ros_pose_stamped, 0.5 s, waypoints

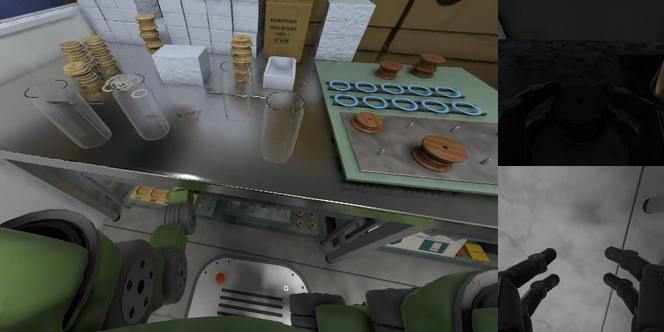R 111 -498 239, 0 0 -100, 100 8 0, 57, tips 18 -37 147, 18 37 147, -18 37 147, -18 -37 147. L 787 312 458, 94 -8 -34, -9 -100 0, 45, tips 18 31 147, 18 -31 147, -18 -34 147, -18 34 147. Base. Camera 106 9 1034, 61 8 -79, 13 -99 0
right_pose: {position: {x: 0.1106, y: -0.4976, z: 0.2390}, orientation: {x: -0.680, y: -0.733, z: 0.001, w: 0.002}}
right_gripper: {position: 0.0573}
right_thumb: {thumb_x: 0.0184, thumb_y: -0.0366, thumb_z: 0.1467}
right_index: {index_x: 0.0184, index_y: 0.0367, index_z: 0.1469}
right_middle: {middle_x: -0.0184, middle_y: 0.0367, middle_z: 0.1469}
right_ring: {ring_x: -0.0184, ring_y: -0.0366, ring_z: 0.1469}
left_pose: {position: {x: 0.7868, y: 0.3116, z: 0.4576}, orientation: {x: 0.818, y: -0.035, z: 0.573, w: 0.025}}
left_gripper: {position: 0.0454}
left_thumb: {thumb_x: 0.0184, thumb_y: 0.0307, thumb_z: 0.1466}
left_index: {index_x: 0.0184, index_y: -0.0308, index_z: 0.1465}
left_middle: {middle_x: -0.0184, middle_y: -0.0342, middle_z: 0.1472}
left_ring: {ring_x: -0.0184, ring_y: 0.0344, ring_z: 0.1472}
base: {forward: 0.0000, left: 0.0000, turn_left: 0.000}

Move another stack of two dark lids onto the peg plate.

right_gripper: {position: 0.0575}
right_thumb: {thumb_x: 0.0184, thumb_y: -0.0358, thumb_z: 0.1464}
right_index: {index_x: 0.0184, index_y: 0.0368, index_z: 0.1469}
right_middle: {middle_x: -0.0184, middle_y: 0.0368, middle_z: 0.1469}
right_ring: {ring_x: -0.0184, ring_y: -0.0368, ring_z: 0.1469}
left_pose: {position: {x: 0.7034, y: 0.3111, z: 0.4672}, orientation: {x: 0.818, y: -0.035, z: 0.574, w: 0.025}}
left_gripper: {position: 0.0459}
left_thumb: {thumb_x: 0.0184, thumb_y: 0.0309, thumb_z: 0.1467}
left_index: {index_x: 0.0184, index_y: -0.0311, index_z: 0.1466}
left_middle: {middle_x: -0.0184, middle_y: -0.0196, middle_z: 0.1441}
left_ring: {ring_x: -0.0184, ring_y: 0.0187, ring_z: 0.1441}
base: {forward: -0.0002, left: 0.0000, turn_left: 0.000}
